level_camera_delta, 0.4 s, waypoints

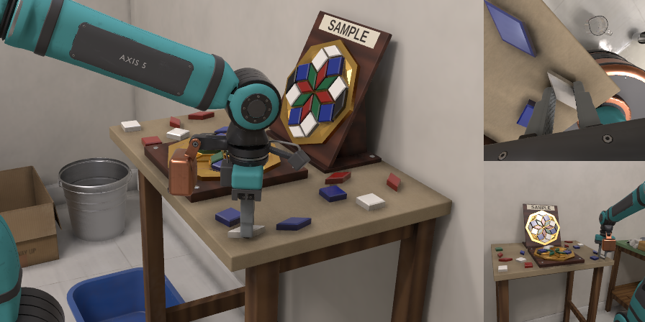R 17 559 1018, 0 100 0, -6 0 -100, 25. Camera 579, 1 40 92, 100 -1 0

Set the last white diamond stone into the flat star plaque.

R491457517500510500475
